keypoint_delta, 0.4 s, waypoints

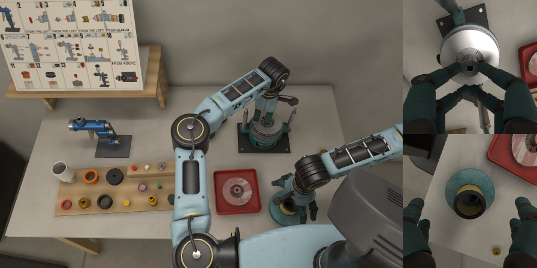R 240 927 286, 0 100 0, -48 0 88, 112, tips 18 -73 127, 19 72 128, -19 72 128, -19 -72 128. L 172 886 564, 1 100 0, -31 0 -95, 20, tips 19 18 131, 19 -18 131, -19 -5 127, -19 5 127. Base. Camera 1032, -4 87 49, 100 4 0

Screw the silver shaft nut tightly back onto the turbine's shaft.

R500500500500500500499500499t500499500i500501499m500500500r500500500 L510501491524499491473499512t500506500i500494500m500494500r500506500 B500500500
